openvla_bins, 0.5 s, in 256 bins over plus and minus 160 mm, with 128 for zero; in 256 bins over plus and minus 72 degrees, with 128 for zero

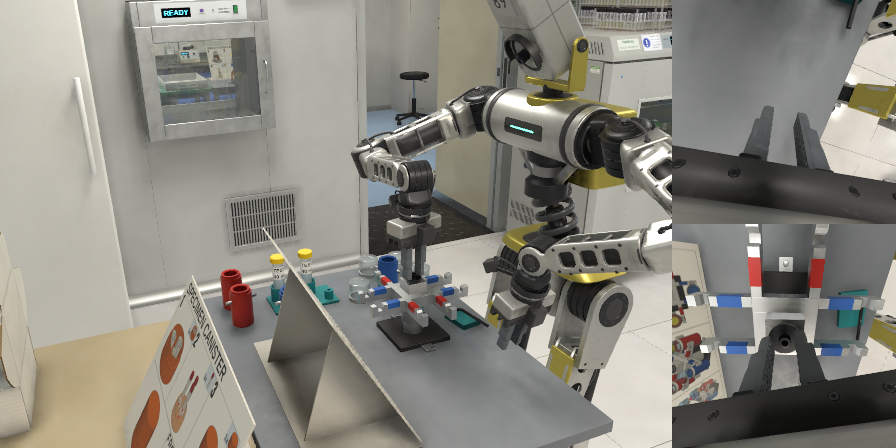R 163 100 1303, 3 93 36, 81 -23 54, 24. L 338 226 1203, -10 81 58, 87 -21 44, 24. Base. Camera 722, -3 -93 -36

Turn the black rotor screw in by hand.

128 128 128 126 72 106 55 128 128 128 128 128 128 55 128 128 128
